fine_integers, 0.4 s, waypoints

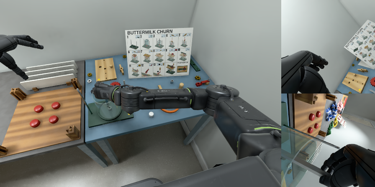R 536 47 215, 91 1 -42, 0 100 1, 7, tips 12 30 105, 20 49 106, 5 49 105, -8 36 49, -18 35 44. L 507 211 412, 37 -21 -91, -78 46 -42, 81, tips 13 10 103, 18 -89 104, 3 -90 105, -11 -90 102, -24 -88 86. Base. Camera 127 -17 657, 60 -16 -79, -25 -97 0
53644,4677,21532,34,20069,147,651,1225,2997,10490,2032,4930,10567,477,4885,10546,-825,3576,4866,-1841,3473,4399,50745,21066,41199,-14305,24875,-5501,8060,1264,1034,10330,1772,-8905,10425,333,-8954,10525,-1053,-9011,10210,-2365,-8788,8574,0,0,0

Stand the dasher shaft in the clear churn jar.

53495,4257,21387,39,20063,140,0,1366,3789,10273,2012,4583,10449,464,4550,10408,-833,3586,4802,-1819,3471,4404,50716,21043,41211,-14301,24876,-5477,8060,1263,1033,10330,1775,-8905,10425,331,-8954,10525,-1056,-9011,10210,-2367,-8787,8574,12,-7,-1
